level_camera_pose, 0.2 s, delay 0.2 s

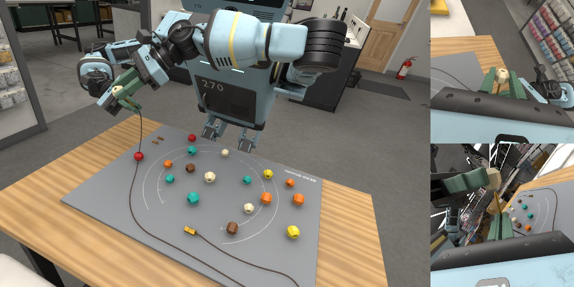R -190 312 604, 75 -1 -66, -51 64 -58, 4. L -216 249 567, -75 60 -27, -49 -24 84, 29. Base. Camera 475, 6 56 83, 99 -11 0
R452578401575499434449564442004 L446562392425560473451476584029 B500500500

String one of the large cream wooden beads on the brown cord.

R453578401575499434449564442000 L446563392425560473451476584000
